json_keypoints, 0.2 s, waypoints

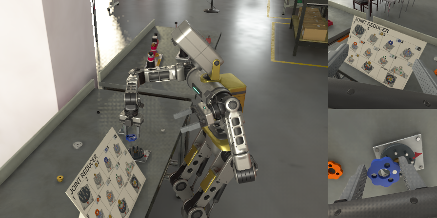R 438 -35 919, 0 0 -100, -80 60 0, 55. L 341 358 1211, 95 -11 -29, -14 -98 -10, 110. Base. Camera 791 1441 1951, -29 -82 -50, -95 32 2
{"right": {"points": [437.9, -35.7, 1039.2, 467.8, -57.6, 919.1, 407.8, -12.9, 919.3]}, "left": {"points": [227.4, 370.3, 1245.5, 332.2, 293.5, 1203.8, 350.7, 421.5, 1217.4]}, "base": [0.0, 0.0, 0.000]}

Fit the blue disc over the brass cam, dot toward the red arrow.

{"right": {"points": [429.5, -11.4, 1032.2, 457.5, -31.6, 912.1, 401.5, 9.4, 912.2]}, "left": {"points": [226.4, 371.3, 1245.4, 331.2, 294.6, 1203.7, 349.7, 422.5, 1217.2]}, "base": [-0.1, 0.0, 0.000]}
